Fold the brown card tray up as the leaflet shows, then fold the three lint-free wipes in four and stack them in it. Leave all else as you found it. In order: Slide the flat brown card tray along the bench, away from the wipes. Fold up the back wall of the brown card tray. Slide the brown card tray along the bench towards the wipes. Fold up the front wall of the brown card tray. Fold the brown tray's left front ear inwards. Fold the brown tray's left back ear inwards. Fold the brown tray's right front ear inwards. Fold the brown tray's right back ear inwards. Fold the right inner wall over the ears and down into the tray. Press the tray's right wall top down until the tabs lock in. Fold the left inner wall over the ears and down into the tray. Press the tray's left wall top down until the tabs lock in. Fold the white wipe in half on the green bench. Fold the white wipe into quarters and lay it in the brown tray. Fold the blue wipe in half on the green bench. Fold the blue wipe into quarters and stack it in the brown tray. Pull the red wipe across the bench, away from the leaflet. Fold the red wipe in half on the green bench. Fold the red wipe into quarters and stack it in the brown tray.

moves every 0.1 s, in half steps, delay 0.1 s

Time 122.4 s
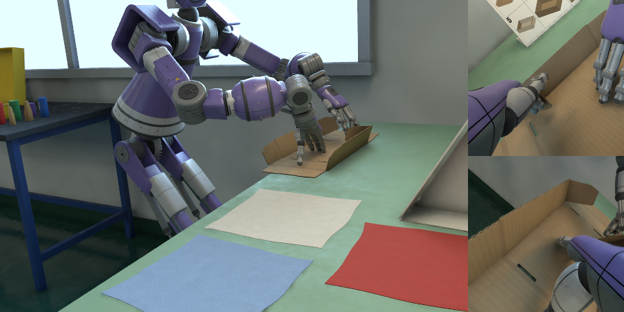C516 R543605606495599484544516588096t515494624i524642599m504652603r486634607e465556594 L571595649496600505431493572000t555396574i519394624m504393625r485373615e546558738

hold
hold
R491508495490498512500 L499500502
R491494495490500512500 L498500508500502500500
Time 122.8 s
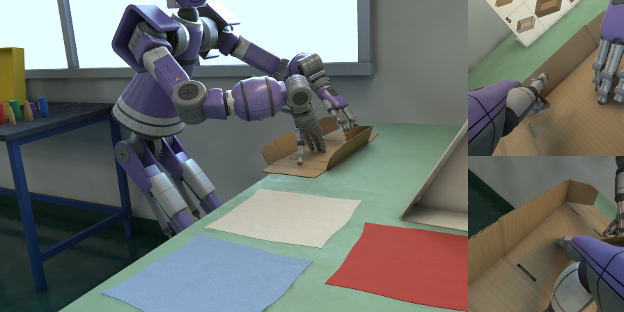C516 R543605606495599484544516588096t515494624i524642599m504652603r486634607e465556594 L571595649496600505431493572000t555396574i519395624m504393625r485373615e546558738

R493476494491504510500 L496500513500504500500
R497460495493506509500m501491508r500498502 L495500517500504500500
R499450496496508505500m499499502 L495498519500504500500
R499448496499508504500m498507494 L493500519499506502500
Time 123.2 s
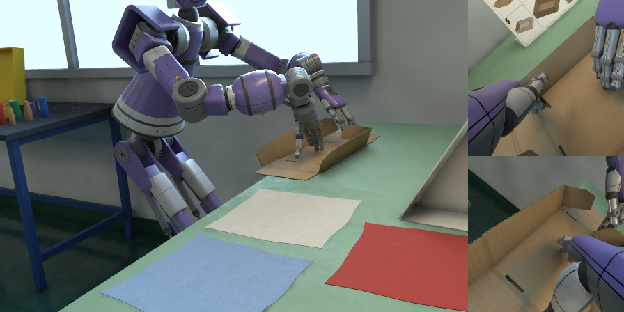C516 R541599604490598482546521586096t515494624i524642599m507641613r488629610e465554593 L570595651496600505433494574000t555396574i519395624m504393625r485373615e546558740

R490456493499510504500m498508492 L491500516499506502500
R479460492499510502500m499506494 L490500514502506501500
R465464492500510500500 L490500512502506501500
R453466491500512500500 L489502509500506500500
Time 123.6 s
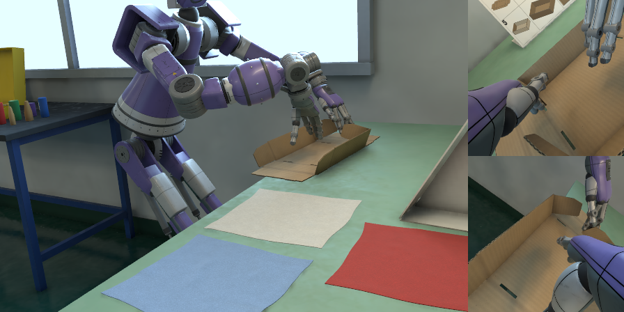C516 R538589603488598482551521583096t515494624i524642599m505650605r487629611e464551590 L568594655496600505436493577000t555396574i519395624m504393625r485373615e546557744

R441470489500512500500 L487502509500506500500
R434474492499512502500 L486502506502508501500
R431480493499512502500 L486502506501510502500
R435486496501512502500 L486502506501510502500
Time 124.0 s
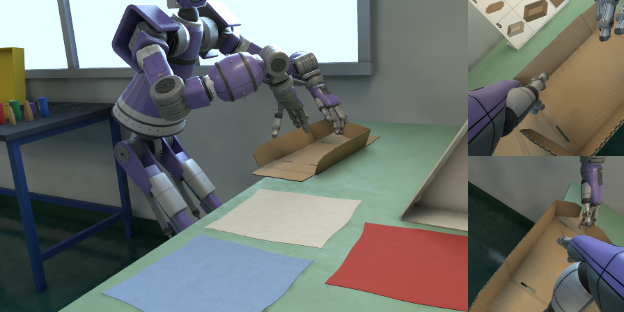C516 R526583601486598483558522578096t515493624i524642599m505651605r487629611e452550585 L566595656496600506440492580000t555396574i519395624m504393625r485373615e545557747

R438494499502510501500 L486502506500510500500
R439498502500510500500e434488483 L486502504500510500500
R438502505500512500500 L491502504502510501500
R434502506499512502500 L493502504502510501500
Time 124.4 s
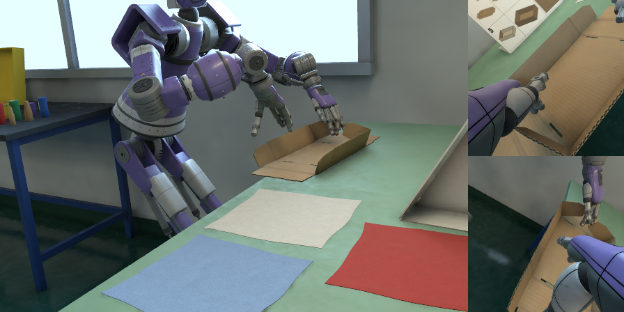C516 R511582602485598484566522572096t515494624i524642599m505651605r487629611e435548580 L563595658496600507447492585000t555396574i519395624m504393625r485373615e545557749

R433504508501512502500 L496504501502508501500
R433506510502512501500 L498506499501508502500
R435508511502512501500 L499504496499510502500
R439508510500512500500 L499504496500510500500
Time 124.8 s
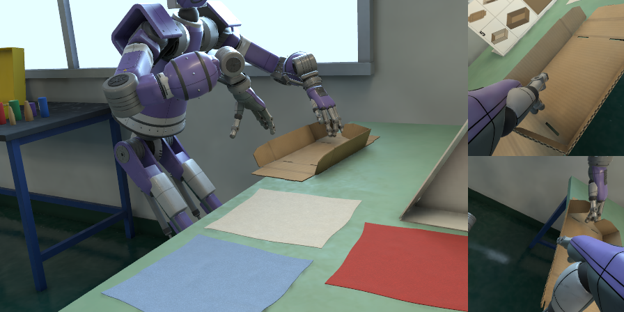C516 R499583604484598486571522567096t515494624i524642599m505651605r487629611e423545580 L562596658495600508452491587000t555396574i519395624m504393625r485373615e545557749

R443510509500512500500 L500508494500510500500
R453510505500512500500 L498508491502508501500
R462518502501512502500 L499510489502510501500
R469524498499512502500 L499510489500510500500
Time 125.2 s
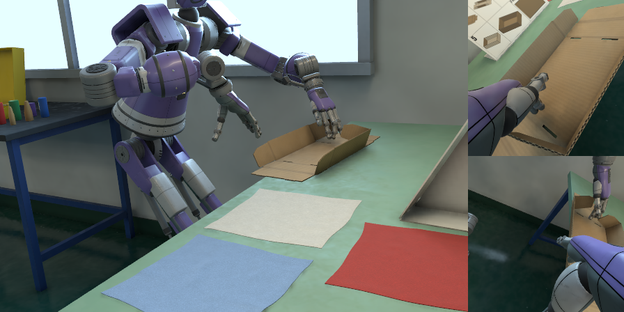C516 R488585605483598487576522561096t515494624i524642599m505651605r487629611e409537580 L562597656496599509458490590000t555396574i519395624m504393625r485373615e546557748

R476538497500510500500 L499510487500510500500
R480546496500508500500 L501508490500508500500
R487546496500506500500 L501508490502506501500r500498498
R493536496500504500500 L502506492500504500500
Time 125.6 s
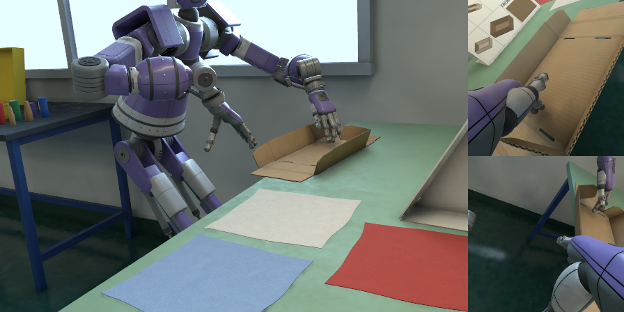C516 R483593605481597488580522555096t515494624i524642599m505651605r487629611e403532580 L562599654496599510464490593000t555396574i519395624m504393625r485373615e546557746

R496520499
R498506499500502500500
R500500500 Lr499496497
hold
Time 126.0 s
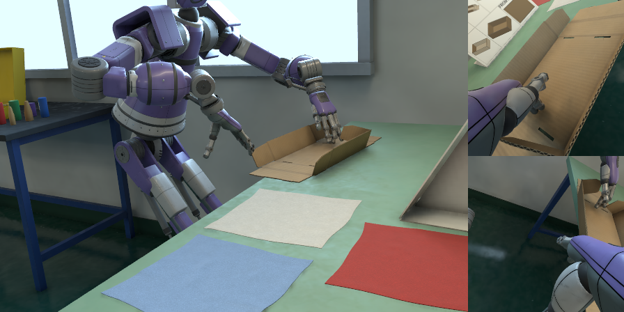C516 R482596604481597488581522554096t515494624i524642599m505651605r487629611e402532581 L562600653496599510465490593000t555396574i519395624m504393625r486375616e546557745

hold
hold
hold
hold
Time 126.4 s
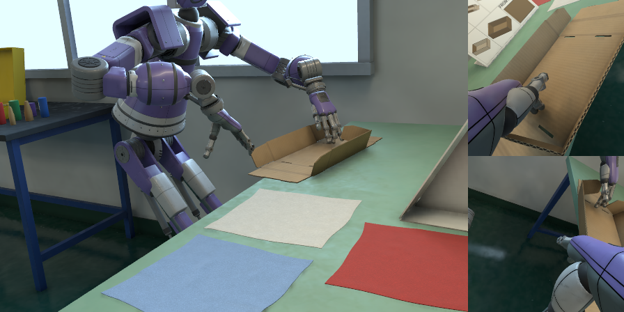C516 R482596604481597488581522554096t515494624i524642599m505651605r487629611e402532581 L562600653496599510465490593000t555396574i519395624m504393625r485374615e546557745

L498500501
hold
L500500500
hold
L501502498
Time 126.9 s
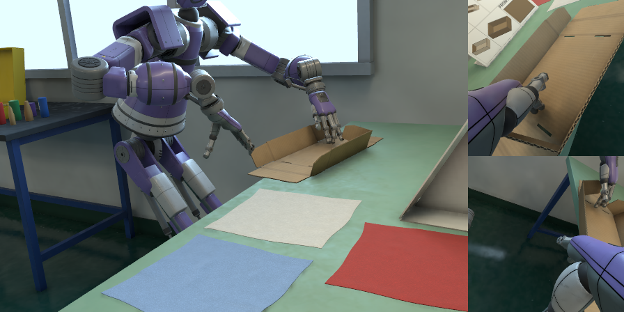C516 R482596604481597488581522554096t515494624i524642599m505651605r487629611e402532581 L562600653496599510465490593000t555396574i519395624m504393625r485373615e546557745

L500506500
L500512500
L500516500r500497498
L500516500
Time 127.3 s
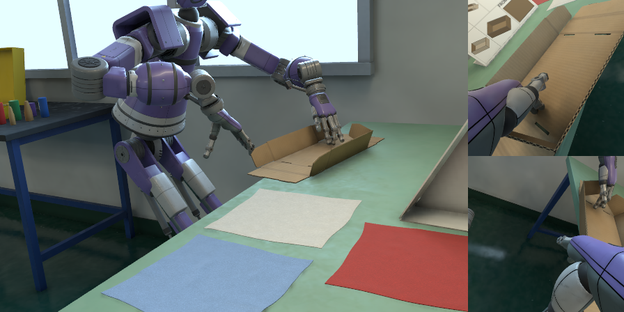C516 R482596604481597488581522554096t515494624i524642599m505651605r487629611e402532581 L562601653497599509465490593000t555396574i519395624m504393625r485373615e545558745

L499516502m500500501
L499518502
Lm499499502
L499516504505500504500m499500502
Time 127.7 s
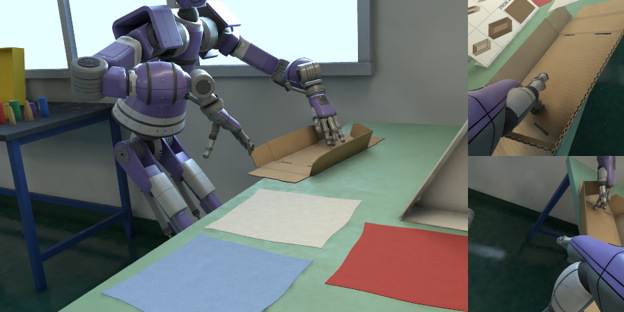C516 R482596604481597488581522554096t515494624i524642599m505651605r487629611e402532581 L562602653498600507465492593000t555396574i519395624m504395625r485370613e545559746

hold
L499518504m499498501
Lm499497501
Lm500496501
Lm500495500
Lm500494500
L499514504507502504500m500492499
L499506504509506505500
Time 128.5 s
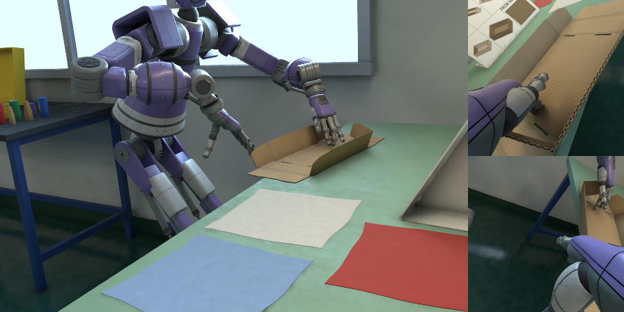C516 R482596605481597488581522554096t515494624i524642599m505651605r487629611e402532581 L562602653498600506465493594000t555396574i519395624m504395625r485370613e545559746

L500498500509508505500m501492499
L499492496507510504500
L499490489504508501500m501500500
L500490477m500505501
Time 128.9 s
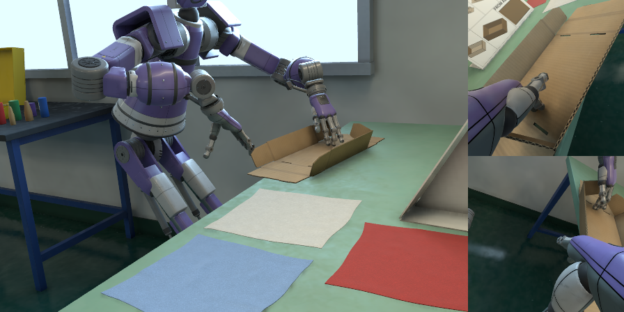C516 R482596604481597488581522554096t515494624i524642599m505651605r487629611e402532581 L562601653497599510470490595000t555396574i519395624m504387625r485370613e546558745

L500494465502502501500m500506501
L499498452m499505500
L498498449
L495500457
